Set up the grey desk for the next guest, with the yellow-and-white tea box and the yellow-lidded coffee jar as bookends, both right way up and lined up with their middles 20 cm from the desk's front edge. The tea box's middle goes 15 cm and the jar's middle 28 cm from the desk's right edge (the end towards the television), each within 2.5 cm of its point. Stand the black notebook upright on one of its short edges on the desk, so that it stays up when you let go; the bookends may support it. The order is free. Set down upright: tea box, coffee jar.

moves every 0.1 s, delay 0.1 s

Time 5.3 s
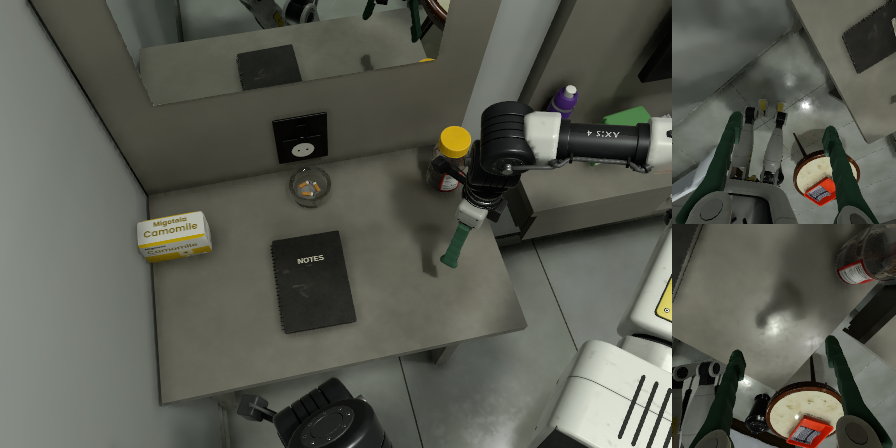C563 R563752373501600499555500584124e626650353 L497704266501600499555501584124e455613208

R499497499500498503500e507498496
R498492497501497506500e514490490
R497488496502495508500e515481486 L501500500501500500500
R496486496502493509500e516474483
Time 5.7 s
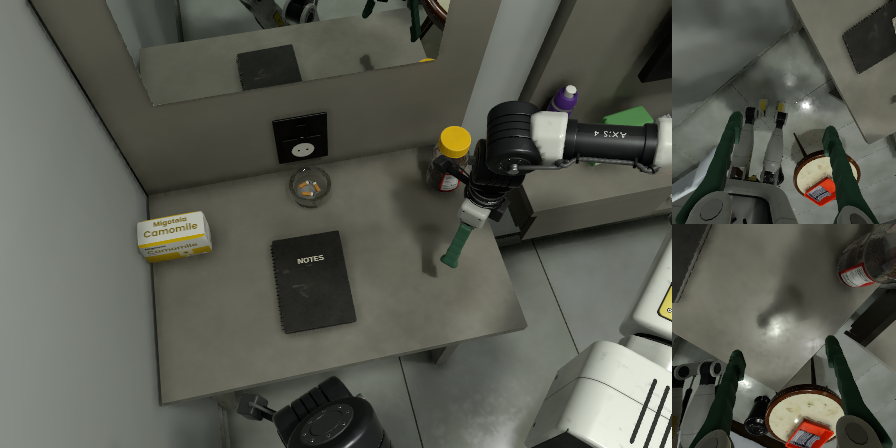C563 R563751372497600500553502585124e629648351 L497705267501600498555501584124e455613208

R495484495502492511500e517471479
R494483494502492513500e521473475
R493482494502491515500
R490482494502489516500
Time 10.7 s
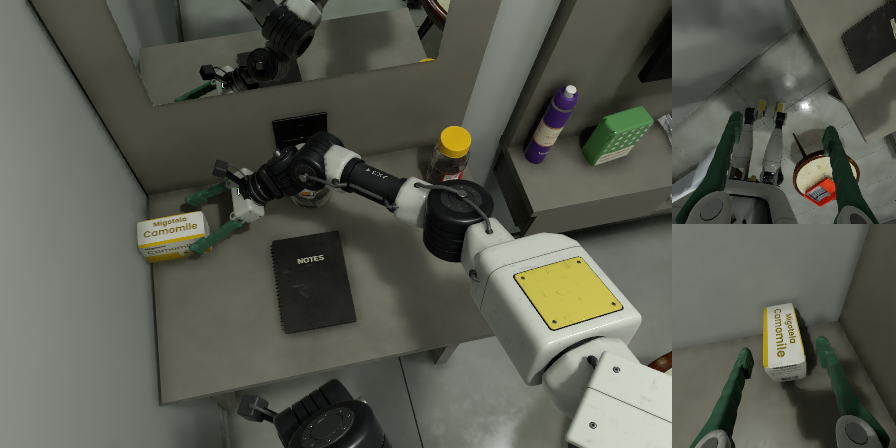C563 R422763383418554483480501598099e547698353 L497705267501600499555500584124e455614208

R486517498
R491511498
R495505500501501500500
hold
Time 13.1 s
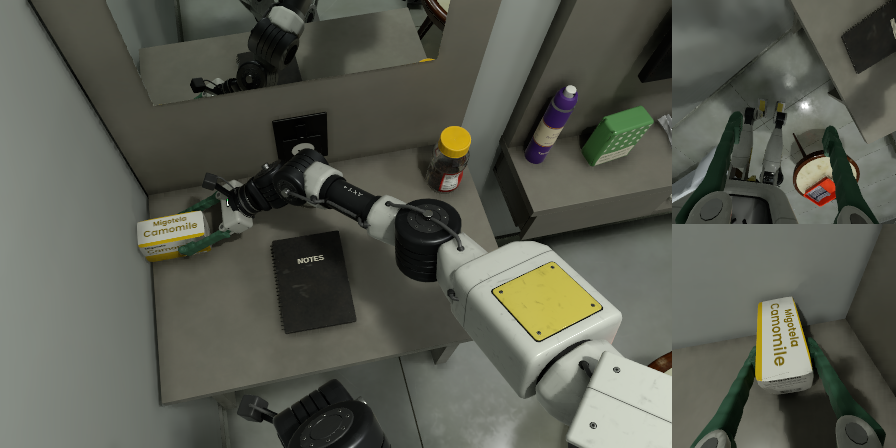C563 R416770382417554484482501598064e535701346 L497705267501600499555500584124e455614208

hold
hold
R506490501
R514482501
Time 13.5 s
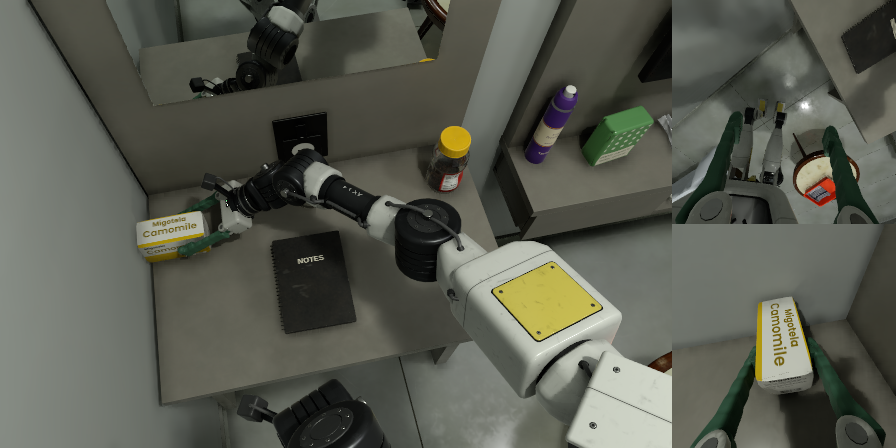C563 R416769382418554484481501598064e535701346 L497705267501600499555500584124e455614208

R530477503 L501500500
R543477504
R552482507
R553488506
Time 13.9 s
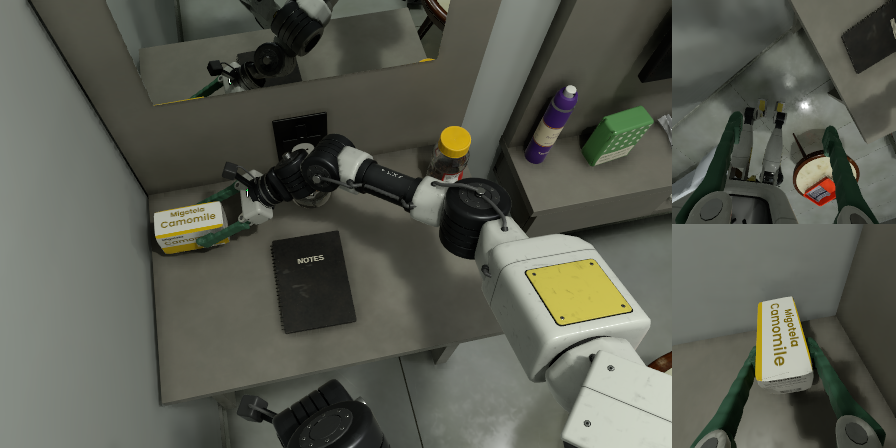C563 R430760384417554485482500598064e555700356 L497705267501600499555500584124e455614208

R554494507
R555496507
R555498507499498500500
R555499506
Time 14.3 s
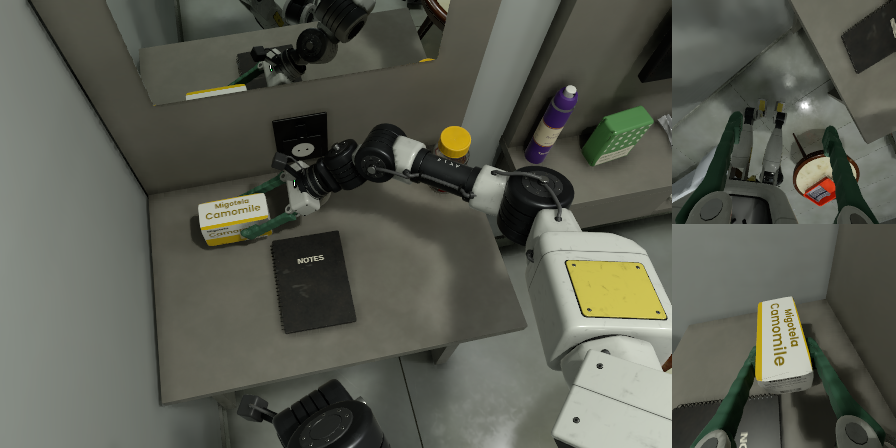C563 R454758387418554485482500598064e580699361 L497705267501600499555500584124e455614208

R555499504
R555499502
R555499502
R556500500
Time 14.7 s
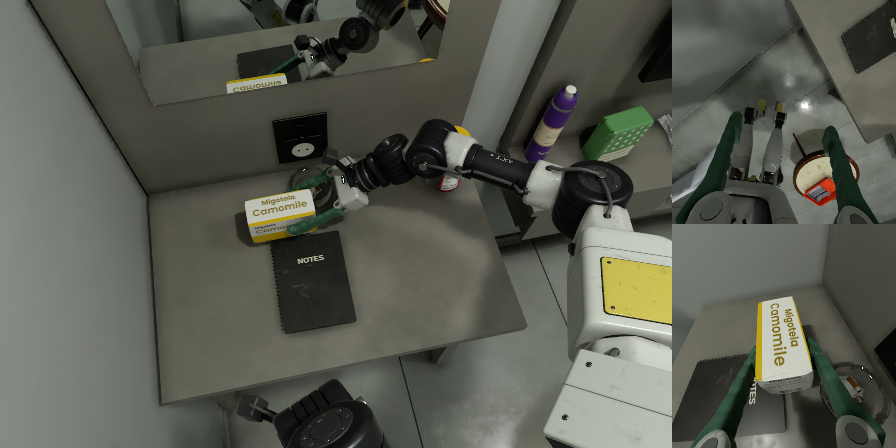C563 R477758388418555484481500598064e601695360 L497705267501600499555500584124e455614208

R555499498
R555499496500499501500
R554499495
R555500494
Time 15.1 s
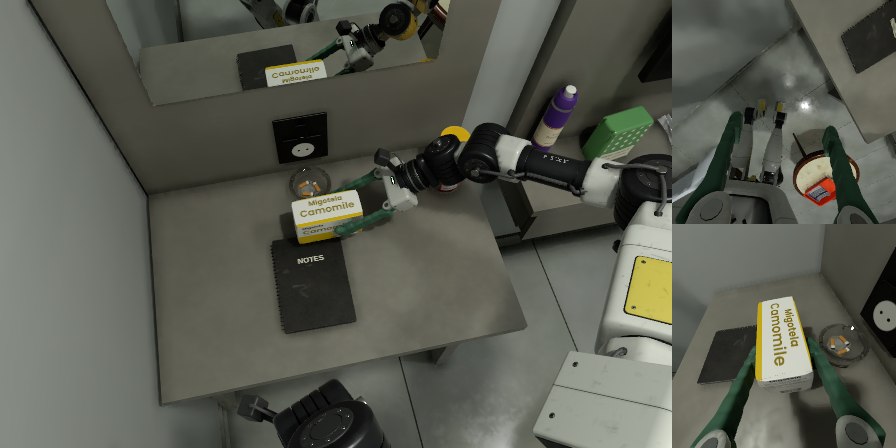C563 R501757387418554484481500598064e620686357 L497705267501600499555500584124e455614208

R554500492
R554500491
R554501490
R554503490500499500500
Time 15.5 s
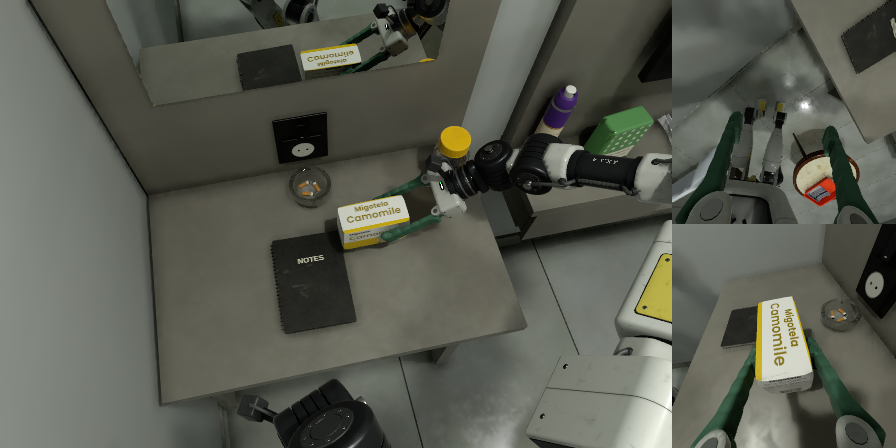C563 R525757384418554484481500598064e633670352 L497705267501600499555500584124e455614208

R551506489
R547509490
R539513492e507496495
R532516493
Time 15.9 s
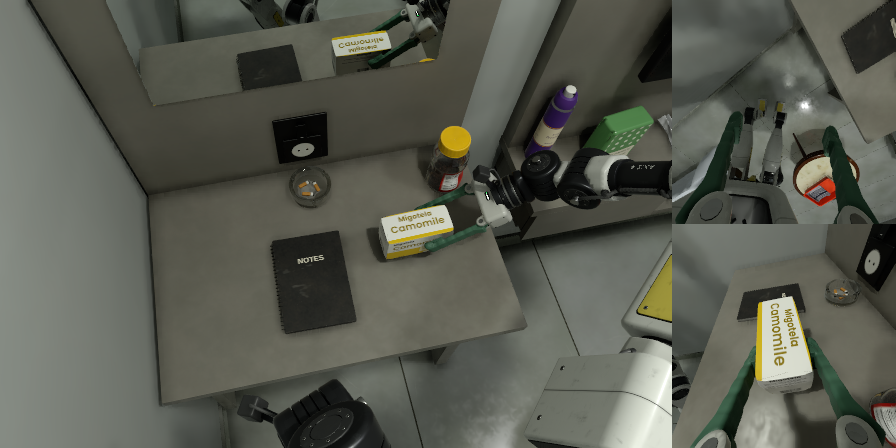C563 R546760379418555483480500598064e638658348 L497705267501600499555500584124e455614208

R523517495
R516517496
R508514497
R504511498
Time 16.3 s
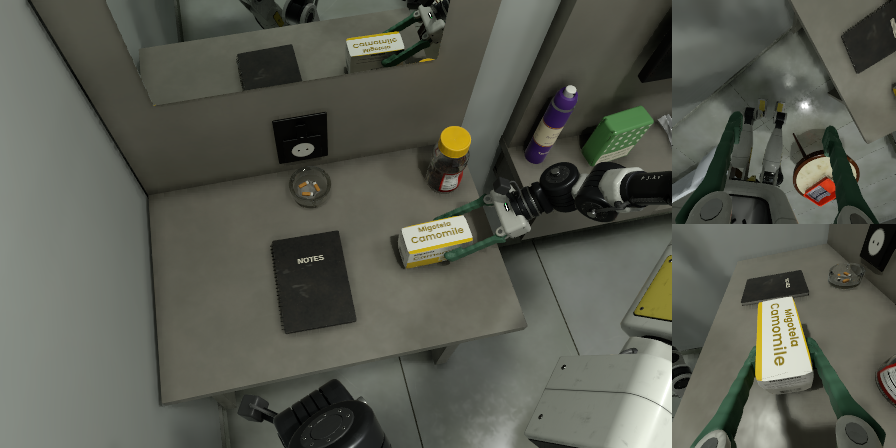C563 R555767377418554483480500598064e639660347 L497705267501600499555500584124e455614208

R501506499
hold
hold
R500500500500500500525
hold
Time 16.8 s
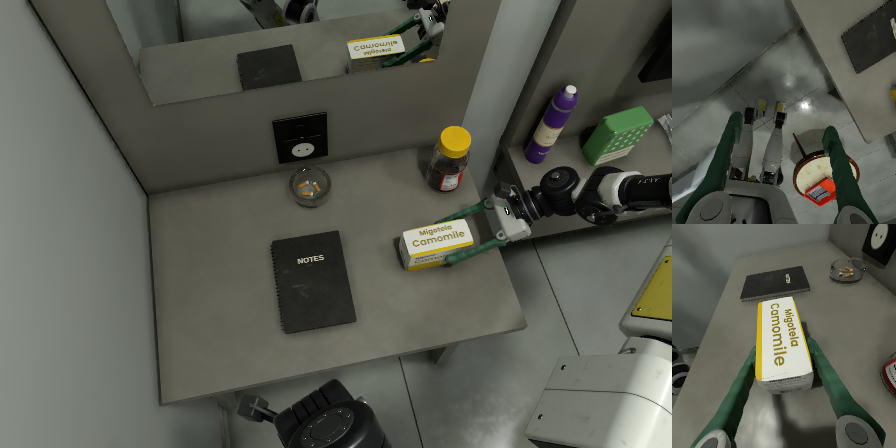C563 R556770377418554483480500598064e639662348 L497705267501600499555500584124e455614208

hold
hold
hold
hold
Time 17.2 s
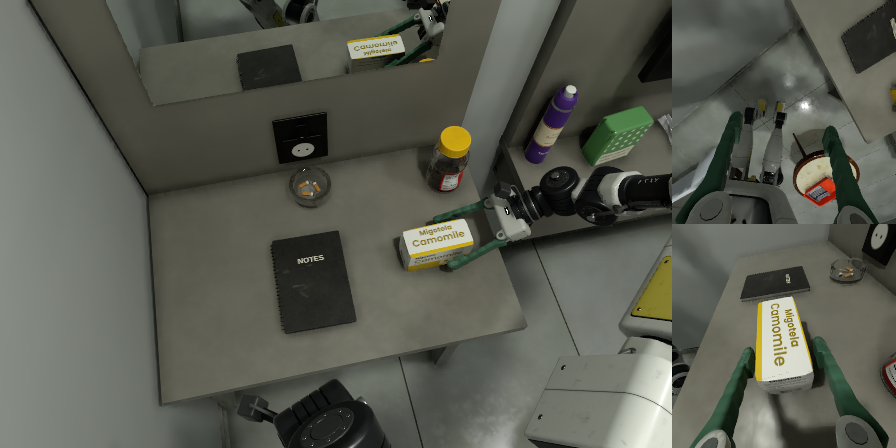C563 R556770377418554483480500598090e639662348 L497705267501600499555500584124e455614208

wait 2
R504490501500500500534
R510480503500501500500
R517469505500503501500
R523462507500506502500
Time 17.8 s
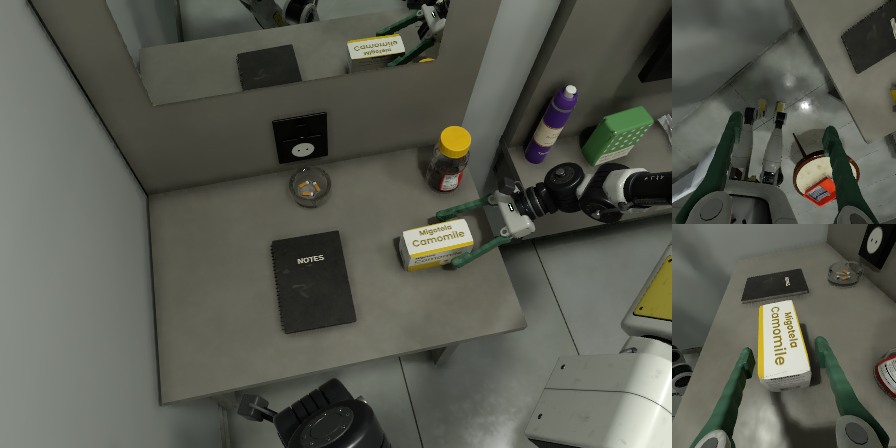C563 R558765378418554483480500598101e640658347 L497705267501600499555500584124e455614208

R530462512501510503500
R535468516501513504500
R535478518501515505500
R533487519501517506500
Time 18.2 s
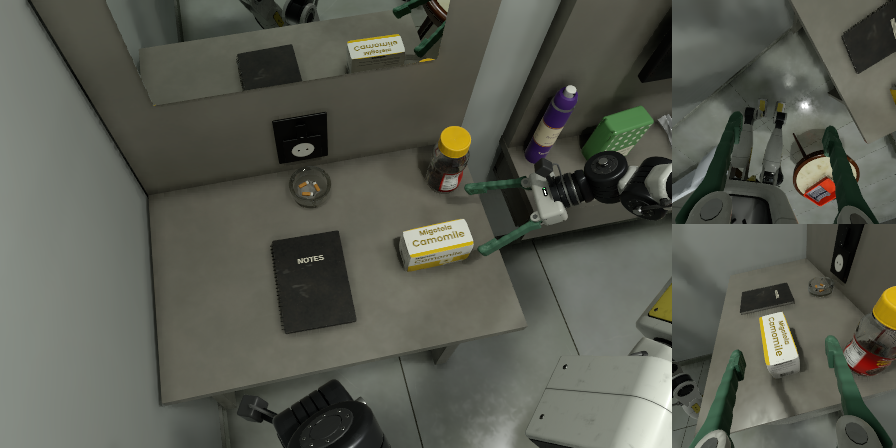C563 R570750382414552496494499600124e645646340 L497705266501600499555500584124e455614208

R526494519501518506500
R519497520501518506500 L500500500
R511500520501517505500
R506502520502517505500
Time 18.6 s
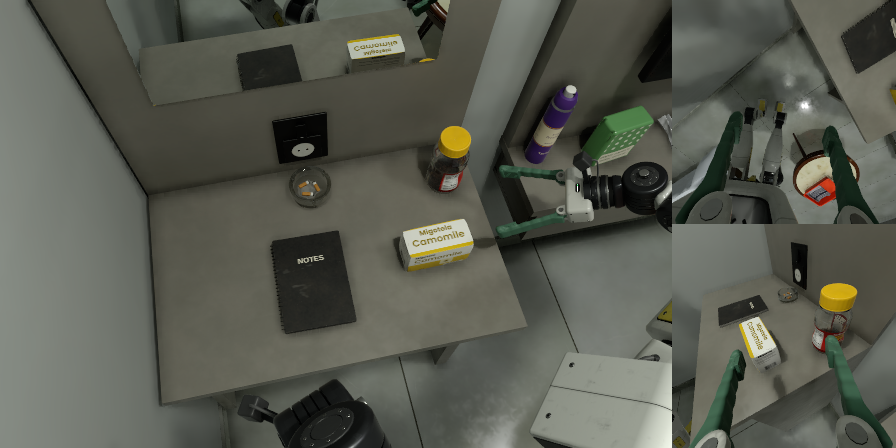C563 R582746391413545519520498598124e650646335 L497705267501600499555500584124e455614208

R500504520502518505500
R497505519502518505500
R494506519501518505500
R492506519501517505500
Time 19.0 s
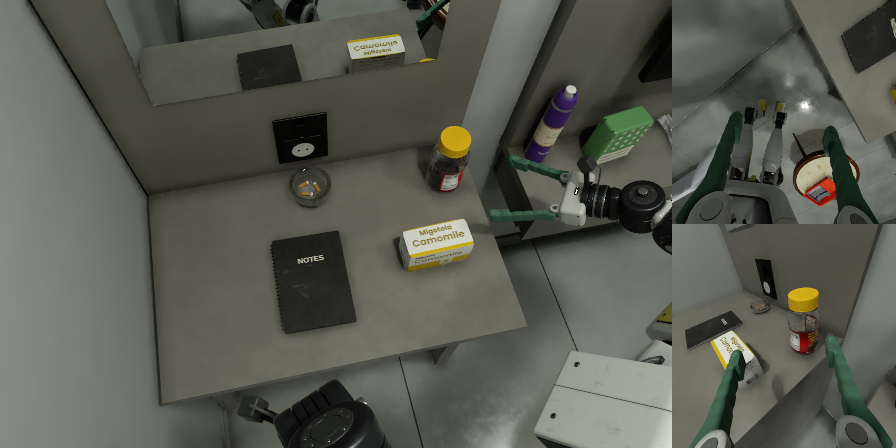C563 R582748399417538542544498590124e652651335 L497705267501600499555500584124e455614208

R491506516501515504500
R492506513501512503500
R494504509501509502500
R495502506501506501500
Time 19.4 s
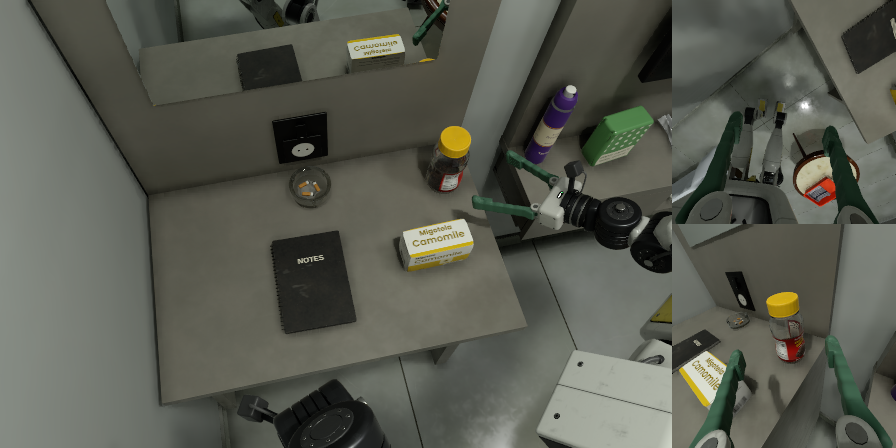C563 R579750406426532560563500578124e650656338 L497705267501600499555500584124e455614208

hold
R499500501500501500500
hold
hold
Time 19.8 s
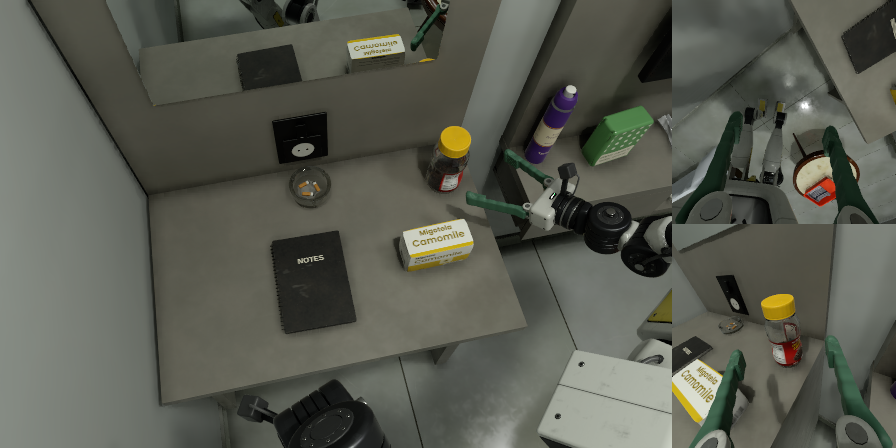C563 R578751408429531564567500574124e650658339 L497705266501600499555500584124e455614208

R492504507500500500493
R483508515
R473512523
R468515529
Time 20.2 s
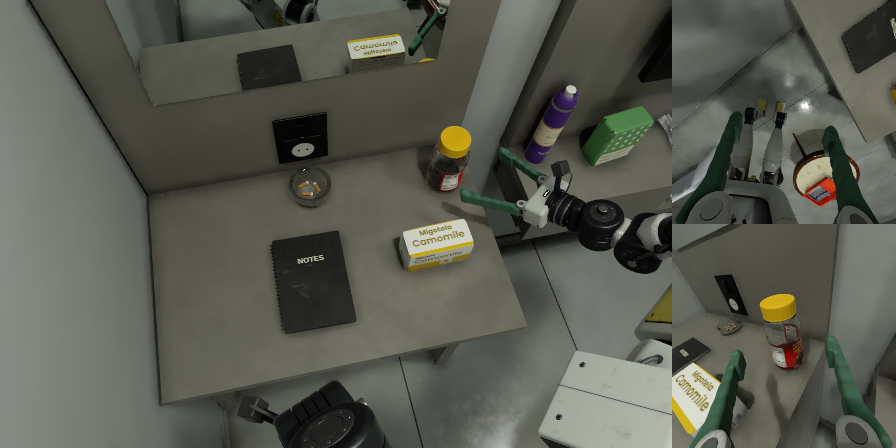C563 R574752411429531564567500574120e648660340 L497705266501600499555500584124e455614208

R468514528
R474511523
R482507516
R488504510
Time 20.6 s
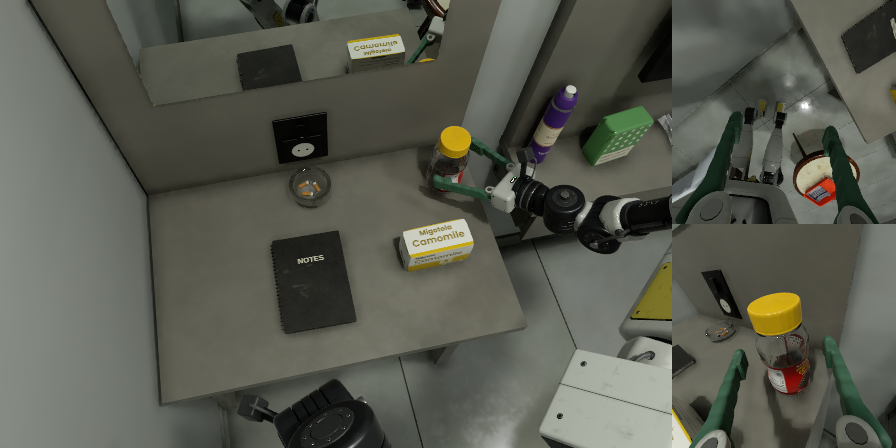C563 R561758422429531564567500574117e641669347 L497705267501600499555500584124e455614208

R494502505
hold
hold
hold
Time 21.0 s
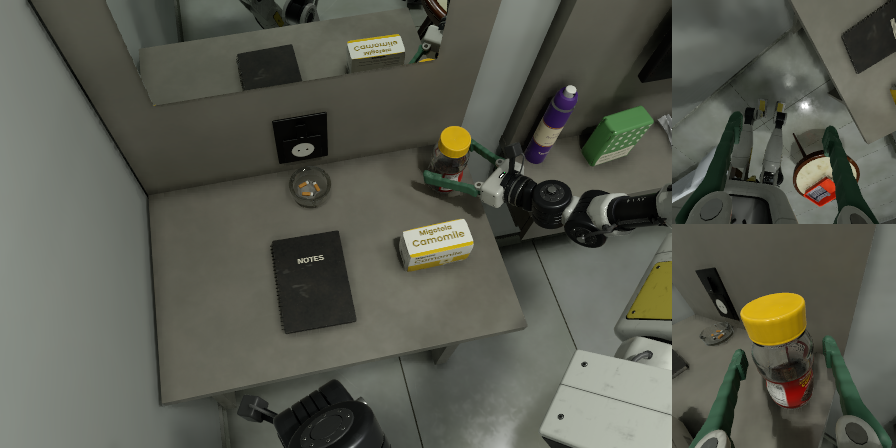C563 R558759425429531564567500574117e639671348 L497705266501600499555500584124e455614208

hold
R500500500500500500460
R500500500500500500460
R500500500500500500460
R500500500500500500460
R500500500500500500460
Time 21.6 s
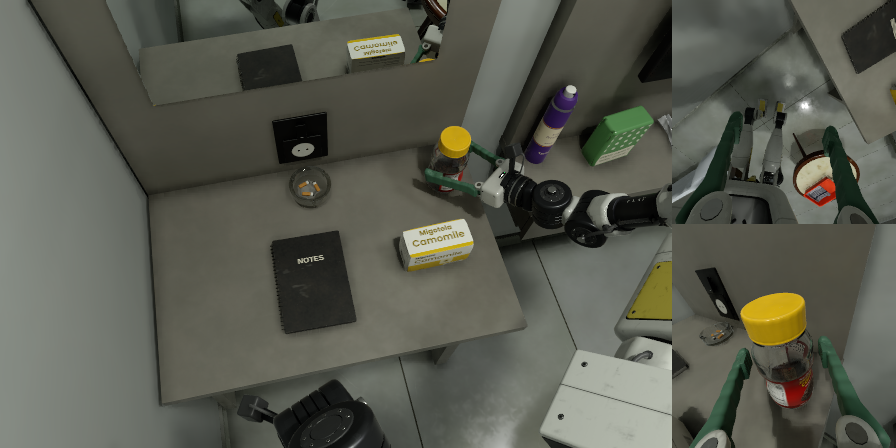C563 R558759425430531564567500574098e639671348 L497705267501600499555500584124e455614208

R500500500500500500460
R500501500500500500490
R500500500500500500490
R500500500500500500490
hold
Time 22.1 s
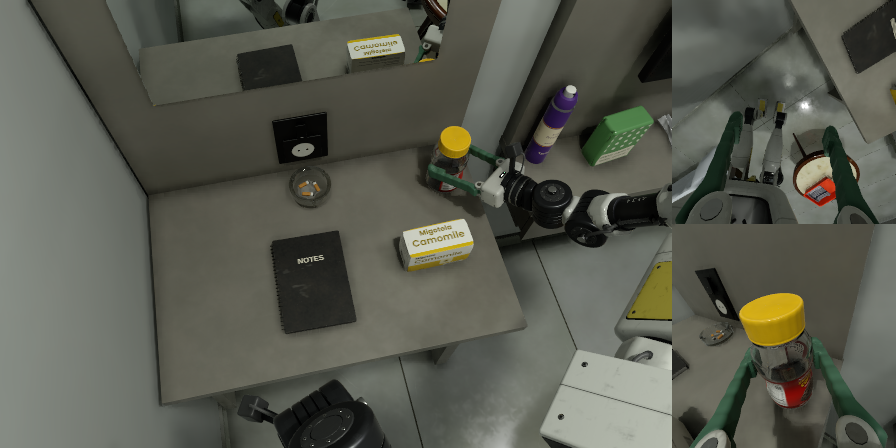C563 R558759425429531564567501574078e639671348 L497705267501600499555500584124e455614208

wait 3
R497490497500499500500
R492479493500498500500
R481467488501496500500e516485488
R471462483501494500500
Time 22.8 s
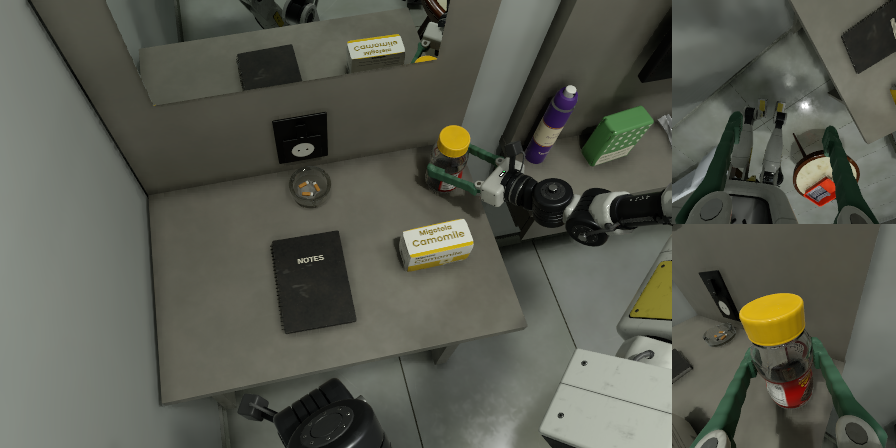C563 R557756424429531563566501575078e641668347 L497705267501600499555500584124e455614208

R461466480500492501500
R456475479500491500500
R453482477500490500500
R455485473500490501500
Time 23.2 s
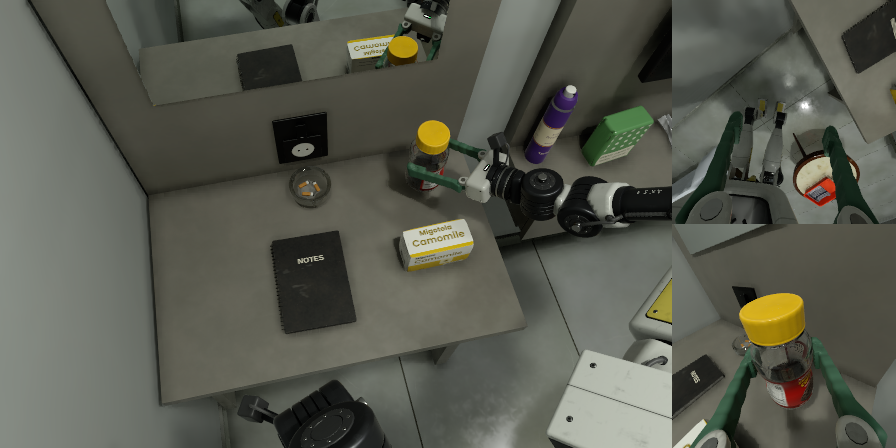C563 R541743416423531555558500581078e645664343 L497705266501600499555500584124e455614208

R459485466500490501500
R465484460500490500500
R473485454500490500500
R480488450500490501500e505497496
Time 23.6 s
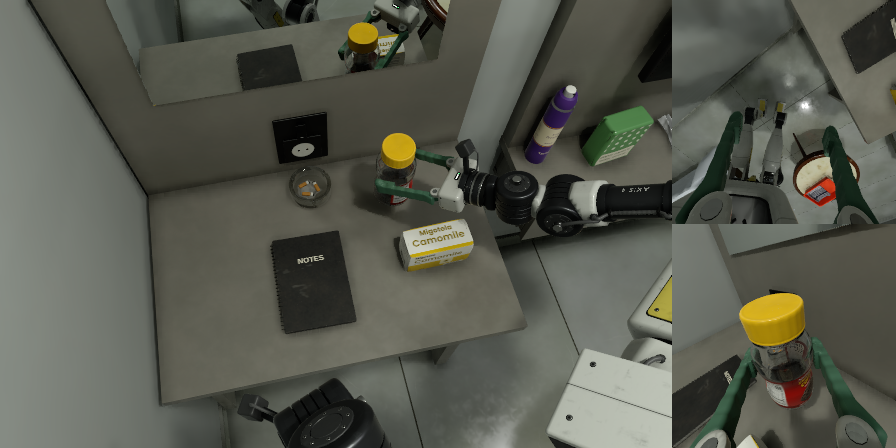C563 R523737402416531544546500589078e643665345 L497705267501600499555500584124e455614208

R485497448500490501500e502500498
R488507450500490500500e498504501
R491524459500492500500
R493533471500494500500
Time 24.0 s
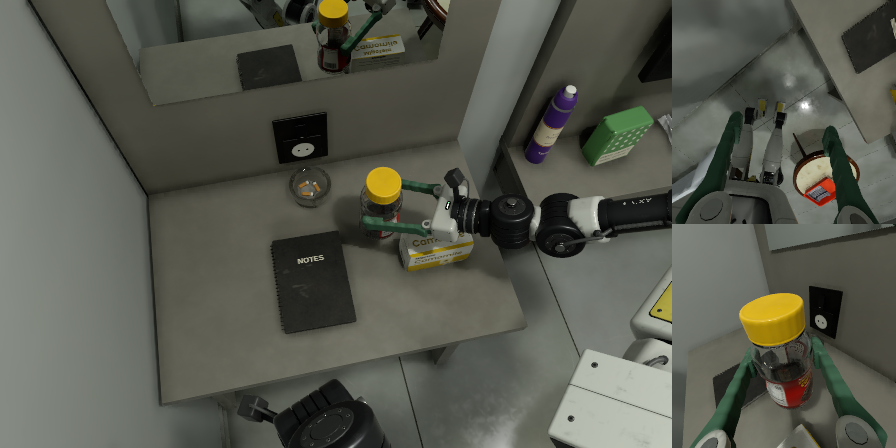C563 R516736380410531531533500594078e644664344 L497705267501600499555500584124e455614208

R497537482500496500500
R499534489
R500529493500499500500
R501523495
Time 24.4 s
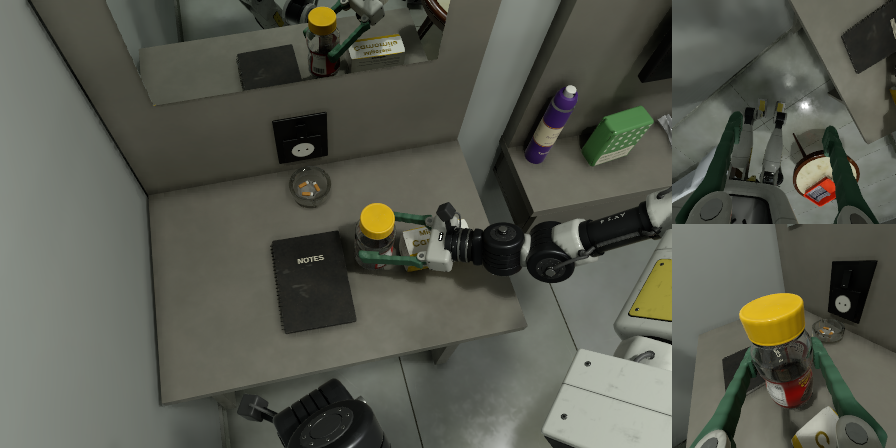C563 R514751372408530526527500596078e637672349 L497705267501600499555500584124e455614208

R501516497
R501511498
R500504499
R500501500
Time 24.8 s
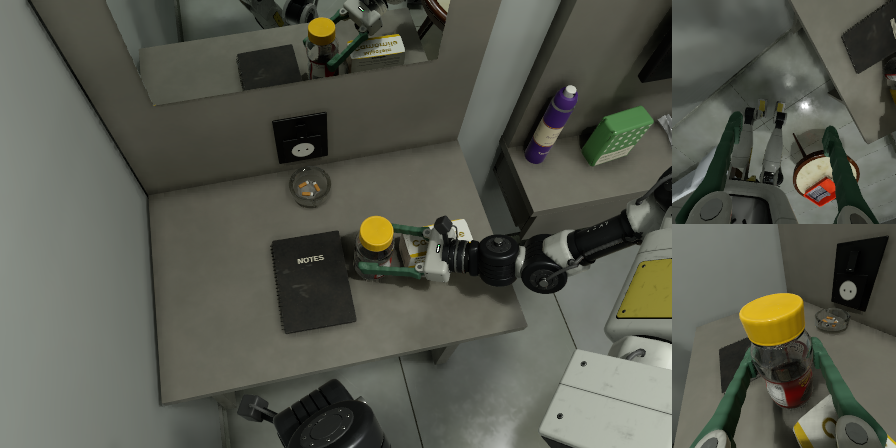C563 R514759370408530525526500596078e633677352 L497705267501600499555500584124e455614208

R500501500500500499500
hold
hold
R500501499500500500529
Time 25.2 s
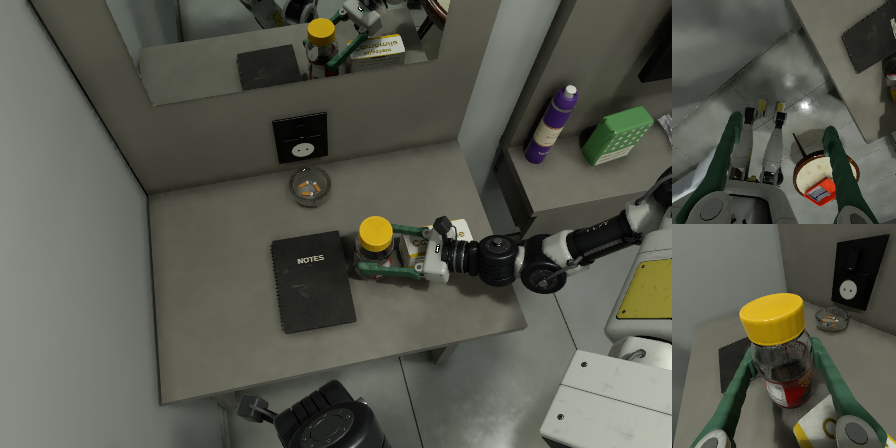C563 R514759370408531525526500596078e633677352 L497705266501600499555500584124e455614208

hold
R500501500
hold
hold
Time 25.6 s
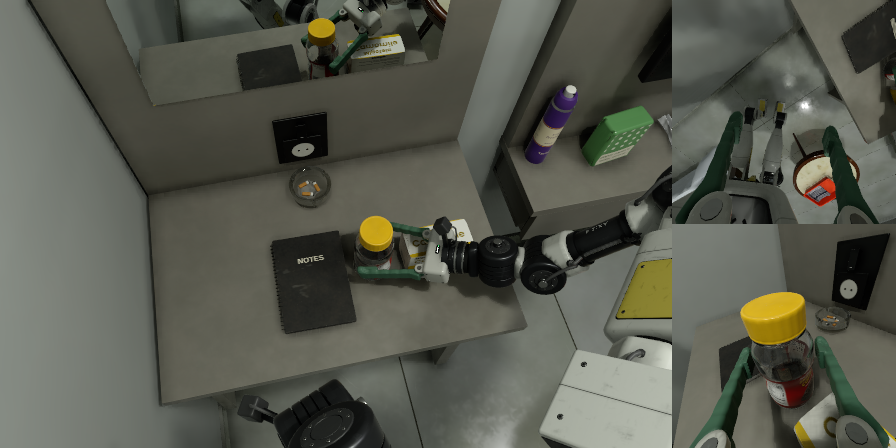C563 R514759370408531525526500596101e633677352 L497705266501600499555500584124e455614208

hold
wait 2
R505491498500498498517
R510481496501495496500
R507471497502491493500
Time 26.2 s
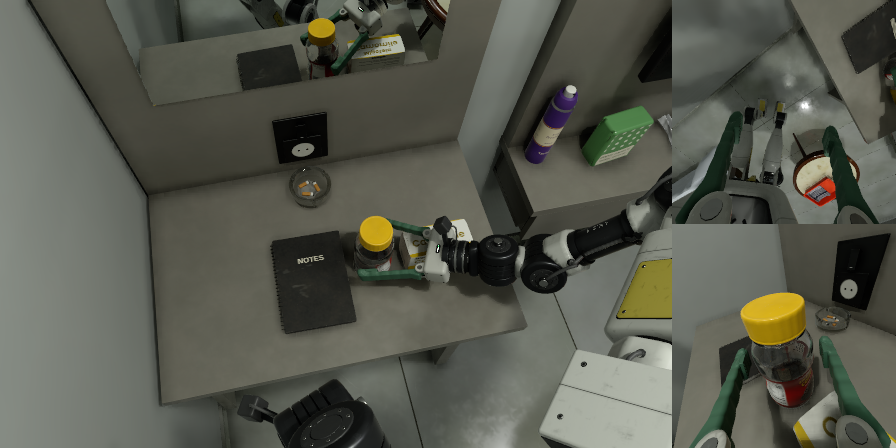C563 R515758370408532524525500597107e634676351 L497705267501600499555500584124e455614208

R499464498503488491500
R489464500503486489500
R482468502503485488500
R476472505504485488500
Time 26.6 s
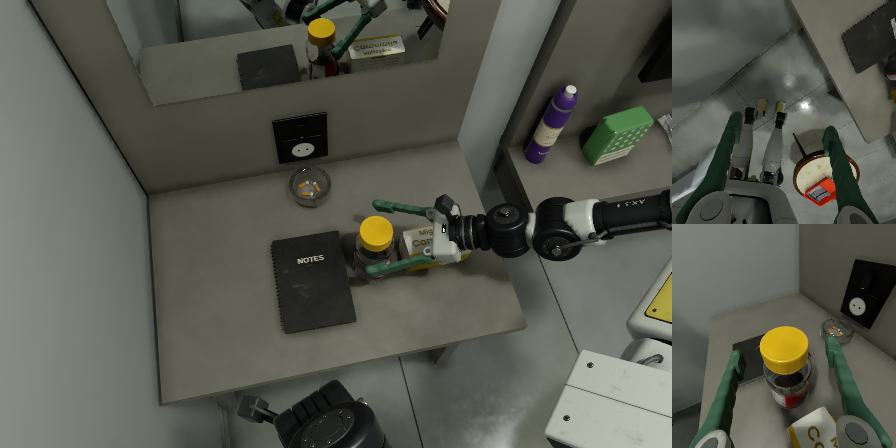C563 R515744369410542511510494599124e643664345 L497705266501600499555500584124e455614208

R473475505504485488500
R473482504503485488500
R474490502503486488500
R476499500504486488500
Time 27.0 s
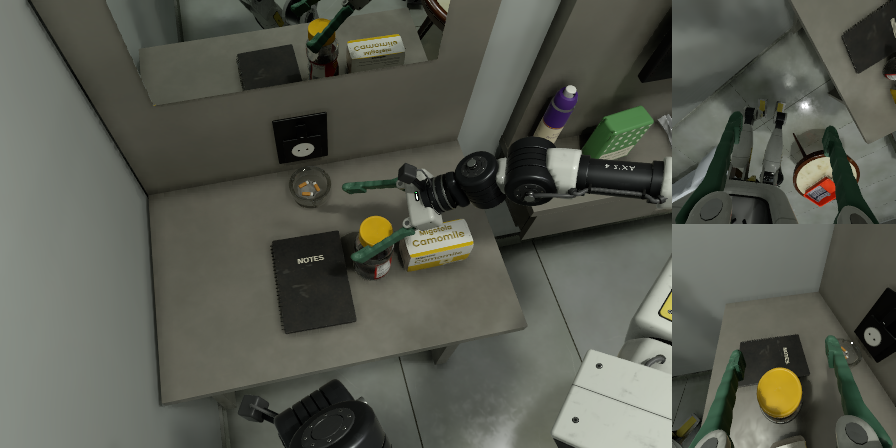C563 R504734371417556495486488598124e637667350 L497705266501600499555500584124e455614208

R479505498504486488500
R481512496504486488500e452515521
R482517495504486488500e449510519
R482521494504486488500
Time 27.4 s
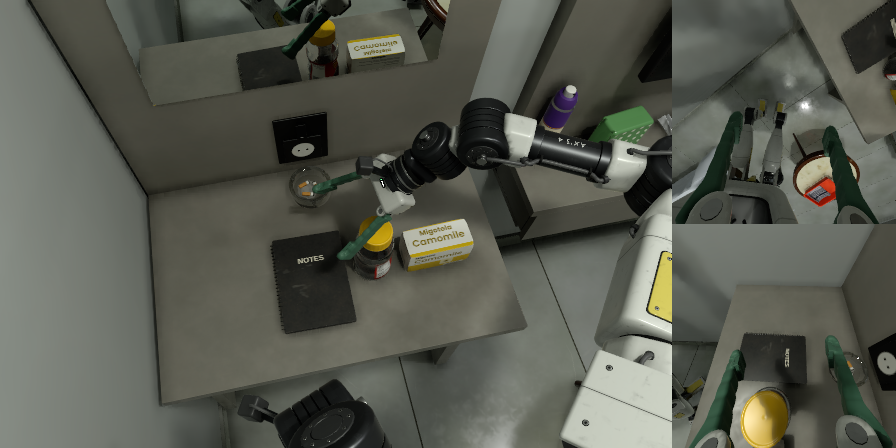C563 R494735370430570482464487592124e619675359 L497705267501600499555500584124e455613208

R484525493504486487500
R485528492504486487500
R486531492504486488500
R487533491504486489500
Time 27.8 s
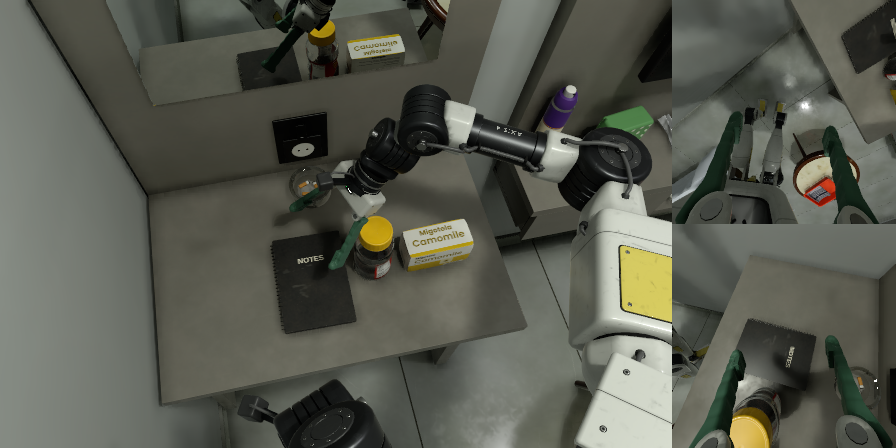C563 R487745367449581473443491581124e596679364 L497705267501600499555500584124e455613208

R488533491504486489500e448499500
R490531492504488490500e453492499
R491526494504491491500e462492496
R495520495503494494500e472496497
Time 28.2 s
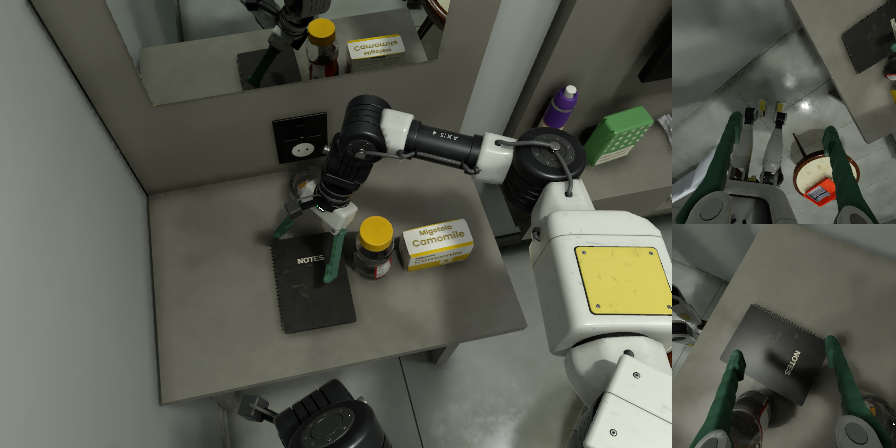C563 R482759364468589468426497568124e575678364 L497705267501600499555500584124e455613208

R497513496502495496500e481497497
R499507499e489498499
hold
R499500500
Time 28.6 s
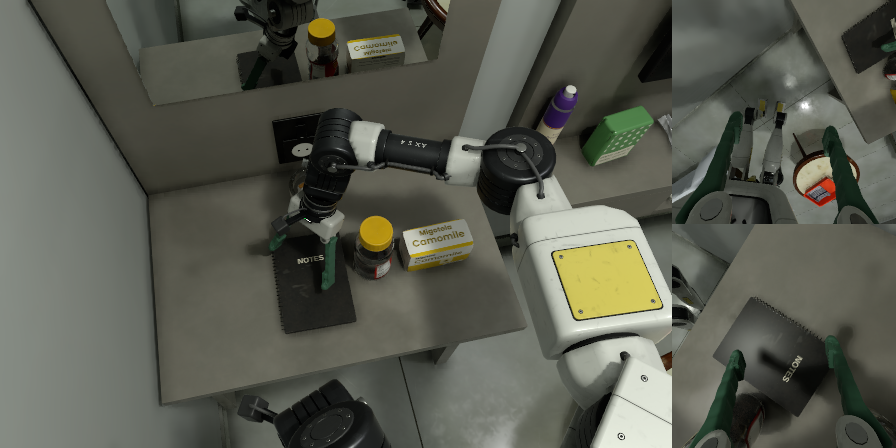C563 R480765362477592469421501562124e566677363 L497705266501600499555500584124e455614208

hold
R500501500
R501508501
R501517502500501500500
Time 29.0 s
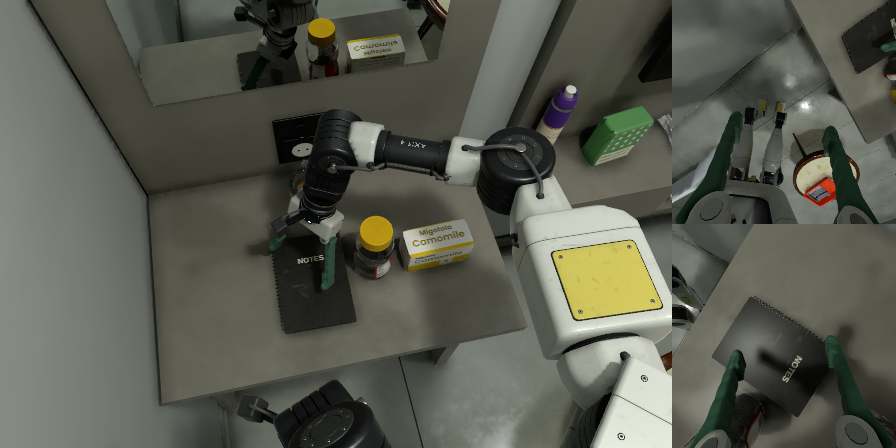C563 R480766362476592469421500562124e566677363 L497705266501600499555500584124e455613208

R501521502
R502520502
R502515502
R501510501500501500500
